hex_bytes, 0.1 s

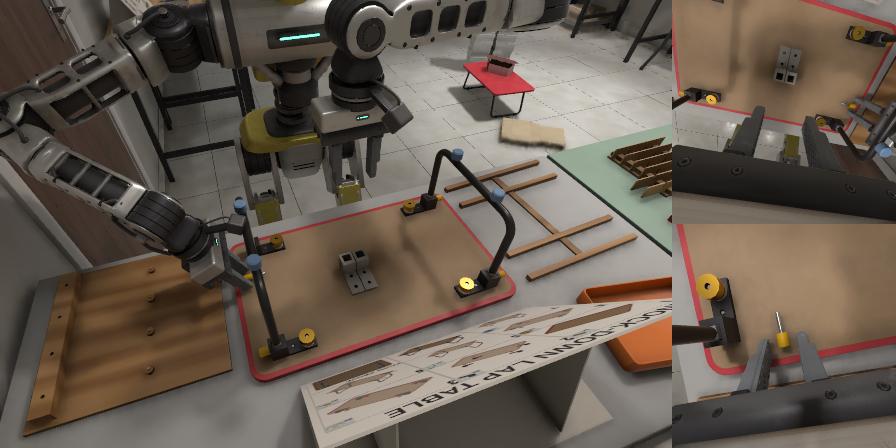R -185 563 408, 40 91 14, 33 0 -94, 30. L 22 352 449, 0 100 0, -94 0 -33, 45. Base. Camera 591, -1 72 69, 100 2 0

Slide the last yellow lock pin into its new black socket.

7FF801804800800800FFB80080080080080080097A800800800
